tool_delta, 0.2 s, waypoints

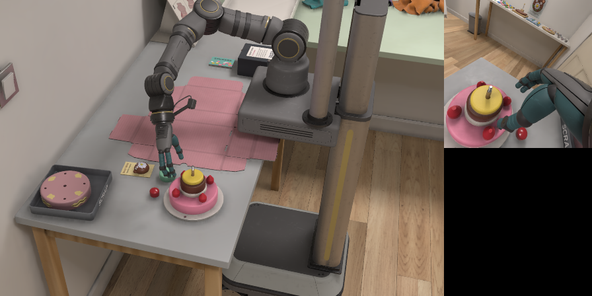R -111 994 1177, 33 94 -9, -26 0 -97, 63, tips 13 1 104, 18 77 105, 3 78 105. Base. Camera 1120, 1 62 78, 100 -1 0

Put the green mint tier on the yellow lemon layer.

R457473498500500500497t500501500i500499500m500500500
